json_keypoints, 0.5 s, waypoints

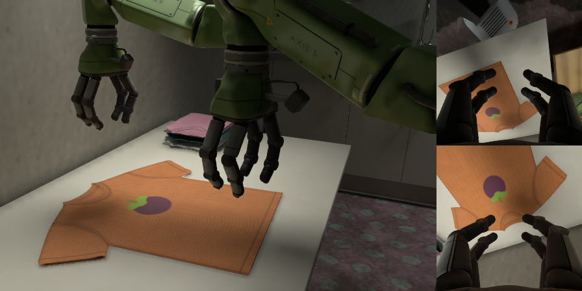R 572 -319 198, 0 0 -100, 68 73 0, 46, tips 18 -31 146, 18 31 147, -18 31 147, -18 -31 147. L 315 -40 192, 0 0 -100, 67 74 0, 46, tips 18 31 147, 18 -31 146, -18 -31 146, -18 31 146. Base. Camera 364 501 426, -2 -94 -33, -100 2 2
{"right": {"points": [571.7, -319.6, 317.6, 549.5, -343.1, 197.5, 594.4, -295.3, 197.8], "thumb": [18.4, -31.0, 146.4], "index": [18.4, 30.6, 146.8], "middle": [-18.4, 30.6, 146.8], "ring": [-18.4, -30.6, 146.8]}, "left": {"points": [315.7, -40.3, 312.4, 337.5, -15.8, 192.3, 293.2, -64.6, 192.4], "thumb": [18.4, 31.2, 146.7], "index": [18.4, -30.7, 146.4], "middle": [-18.4, -30.7, 146.4], "ring": [-18.4, 30.7, 146.4]}, "base": [0.0, 0.0, 0.000]}

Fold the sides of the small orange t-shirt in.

{"right": {"points": [572.0, -316.7, 317.6, 549.5, -341.8, 197.7, 594.5, -292.6, 197.5], "thumb": [18.4, -31.4, 146.5], "index": [18.4, 30.9, 146.9], "middle": [-18.4, 30.9, 146.9], "ring": [-18.4, -30.9, 146.9]}, "left": {"points": [315.7, -38.3, 312.4, 337.8, -13.4, 192.3, 292.9, -63.0, 192.4], "thumb": [18.4, 31.7, 146.2], "index": [18.4, -30.8, 147.0], "middle": [-18.4, -30.8, 147.0], "ring": [-18.4, 30.8, 147.0]}, "base": [-6.2, -30.0, 0.054]}
